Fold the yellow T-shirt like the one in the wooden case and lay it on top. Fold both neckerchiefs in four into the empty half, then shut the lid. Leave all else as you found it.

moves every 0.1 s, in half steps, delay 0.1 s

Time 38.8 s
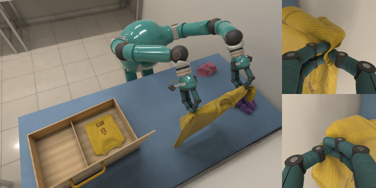C555 R565646337534561428474579556000t500498642i512498642m488507646e489642416 L632648368533561428526421445000t500506642i512492644m488492644e621641478

L501492498498500499500
L500498500
R500500500
hold
hold
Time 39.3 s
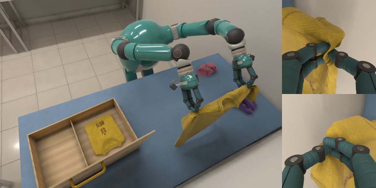C555 R566644337534561428474580555000t500498642i512498642m488507646e490641416 L632646368534560428525420445000t500506642i512492644m488492644e621641478

hold
hold
hold
hold
hold
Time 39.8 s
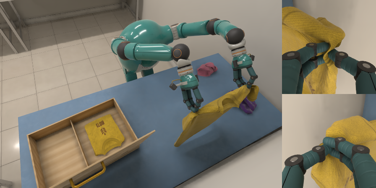C555 R566644337534561428474580555000t500498642i512498642m488507646e490641416 L632646368534560428525420445000t500506642i512492644m488492644e621641478

hold
hold
hold
hold
hold
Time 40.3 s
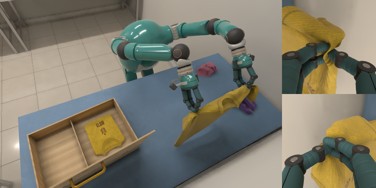C555 R566644337534561428474580555000t500498642i512498642m488507646e490641416 L632646368534560428525420445000t500506642i512492644m488492644e621641478

hold
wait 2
R501488496 L502490497
R503478492 L503478492
R505472493 L503474492
R502478497 L502480497
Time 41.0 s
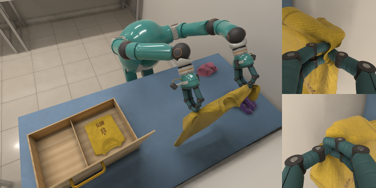C555 R566642336534561428474579555000t500498642i512498642m488507646e495641418 L633643367533560428526420445000t500506642i512492644m488492644e617640476

R499504504502500501500 L499504504503500502500
R493532513506500502500 L493530513508500503500
R490546515509500504500 L492544514508500503500
R490546517509500504500 L492546519509500504500
R487544528511500505500 L487544528511500505500
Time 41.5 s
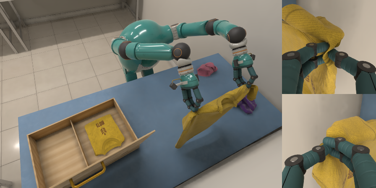C555 R565647338532565431472576559000t500498642i512498642m488507646e489642416 L631648369532564431527424442000t500506642i512492644m488492644e621641478

R483542537513500507500 L483542537513500507500
R480540542515500506500 L480540542515500506500
R479542544515500506500 L480540542515500506500e518494523
R480542542515500506500 L480540542514500508500
R480542542517500507500 L480540542514500508500
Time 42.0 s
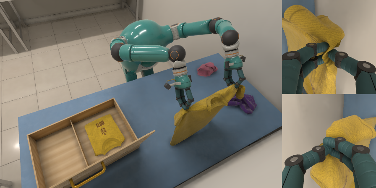C555 R560658349528574439469567567000t500498642i512498642m488507646e479643414 L627660380529574439531433433000t500506642i512492644m488492644e628641484

R481540543517500507500 L480540542517500507500
R481540543514500508500e477498501 L480542542517500507500
R480542542514500508500 L480542542514500508500
R480542542515500506500 L481540543514500508500
R481542543515500506500 L480542542514500508500
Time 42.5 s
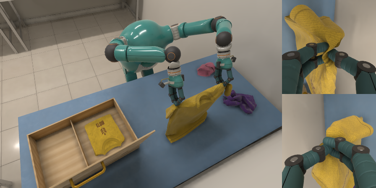C555 R554670361523583450465555575000t500498642i512498642m488507646e473644413 L621672392523583450536445425000t500506642i512492644m488492644e633642489

R480546542515500506500 L480546542515500506500
R480548542515500506500 L480548542515502506500
R480546542514500508500 L481546540514502508500
R481546543514500508500 L480546542514500508500e512504514
R480546542515500506500 L480546542514500505500
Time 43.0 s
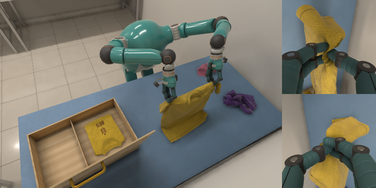C555 R549682373518590461462543582000t500498642i512498642m488507646e467646412 L615684403517591461538458418000t500506642i512492644m488492644e637644493

R480546542515500506500 L480546542514500505500
R480546542514500508500 L480546542514500508500
R481546543514500508500 L481546543514500508500
R481548543514500505500 L483548542514500508500
R479548544514500505500e484508498 L480548542514500508500
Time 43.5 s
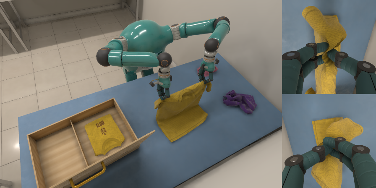C555 R543695384512596473459529587000t500498642i512498642m488507646e462650410 L610697416512596473540470413000t500506642i512492644m488492644e641647496

R480546542515500506500e487508498 L478546541515500506500
R481546543514500508500e491510496 L480546542515500506500
R480546542514500508500e491512496 L481548540513500507500
R480546542515500506500e488512496 L480548542513500507500
R480546542514500505500 L481546543515500506500
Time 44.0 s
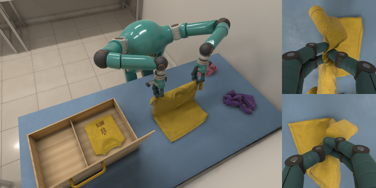C555 R538708396506599486458515590000t500498642i512498642m488507646e459652410 L604710427507599486542484411000t500506642i512492644m488492644e644651497

R480544542511500505500 L480544542513500507500
R480546542511500505500 L480546542511500505500
R481544543511500505500 L481542540511500505500
R480544542511500505500 L481544540511500505500e505506503
R480542542511500505500 L481544540509500504500
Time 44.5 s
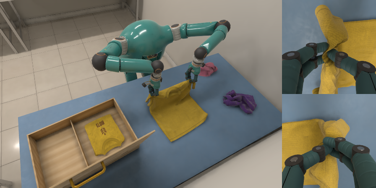C555 R532721408501600496458504591000t500498642i512498642m488507646e457656408 L599722439501600497543496410000t500506642i512492644m488492644e646654498

R480542542512500504500 L480542542509502504500i500518491
R481544543512500504500 L480544542511500505500
R480544542511500505500 L481546540511500505500
R480542542509500504500 L481544540511500505500
R480542542509500504500e502510497 L480544542511500505500
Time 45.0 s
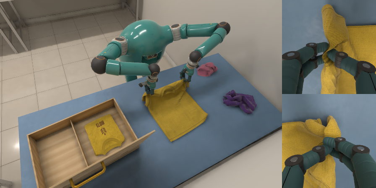C555 R527732420497600506458493590000t500498642i512498642m488507646e455661407 L593734451497600506542507410000t500506642i512492644m488492644e647658497

R481544543509500504500 L480544542509500504500
R480542542511500505500 L483544542509500504500
R482536536509500504500 L484536536509500504500
R486528530508500503500 L487528528509500504500
R489526526508500503500 L487526525507500505500
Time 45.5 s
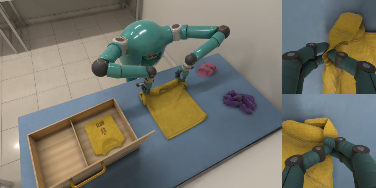C555 R522743431493599515458484589000t500498642i512498642m488507646e456665405 L588745462493599515542516411000t500506642i512492644m488492644e648663495

R489524526508500503500 L487526525507500505500
R487524528508500503500 L487524528508500503500e499510492
R486524527508500503500 L487524528508500503500e499508492
R486526527509500504500 L487526525508500503500e500512490
R490524525508500503500 L490524525508500503500e500512493
